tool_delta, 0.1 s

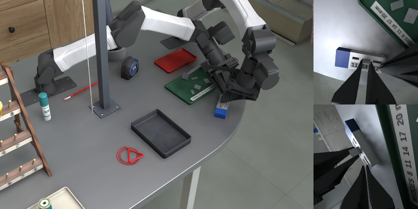R 264 837 1000, 53 49 -69, -21 87 45, 4. L 255 830 963, -10 99 5, 30 -2 95, 14. Camera 866, 3 67 74, 100 -4 0

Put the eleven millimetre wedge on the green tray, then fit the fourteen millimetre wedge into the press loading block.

R500500500500500500501 L500500502500500500499
